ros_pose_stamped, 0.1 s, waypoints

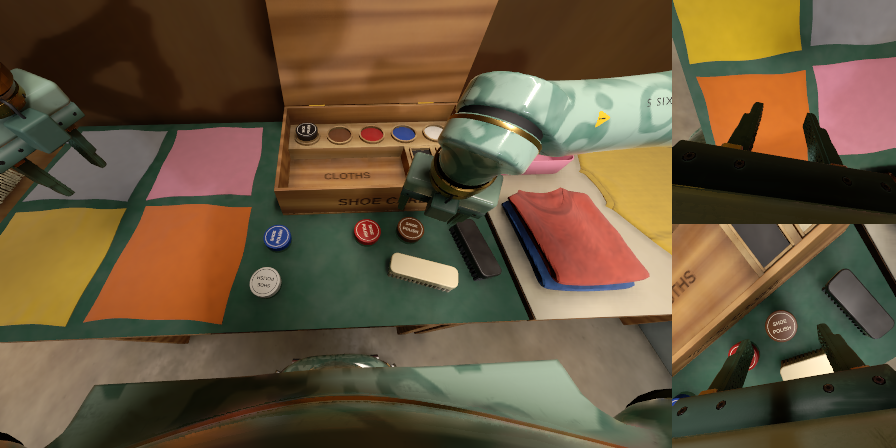R 417 -175 866, 22 -11 -97, -43 -90 1, 78. L 460 377 941, 7 21 -98, 94 -35 -1, 50. Base. Head -3 60. Camera 206 -3 1197, 50 -2 -87, -5 -100 0
right_pose: {position: {x: 0.4166, y: -0.1749, z: 0.8657}, orientation: {x: 0.968, y: -0.221, z: 0.118, w: 0.031}}
right_gripper: {position: 0.0778}
left_pose: {position: {x: 0.4601, y: 0.3772, z: 0.9414}, orientation: {x: -0.817, y: -0.567, z: -0.087, w: 0.065}}
left_gripper: {position: 0.0497}
base: {forward: 0.0000, left: 0.0000, turn_left: 0.000}
head: {pan: -0.046, tilt: 1.049}

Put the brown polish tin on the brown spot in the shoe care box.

right_pose: {position: {x: 0.4247, y: -0.1713, z: 0.8332}, orientation: {x: 0.958, y: -0.247, z: 0.144, w: 0.039}}
left_pose: {position: {x: 0.4596, y: 0.3761, z: 0.9418}, orientation: {x: -0.821, y: -0.561, z: -0.087, w: 0.063}}
base: {forward: 0.0001, left: 0.0004, turn_left: -0.001}
head: {pan: -0.046, tilt: 1.047}
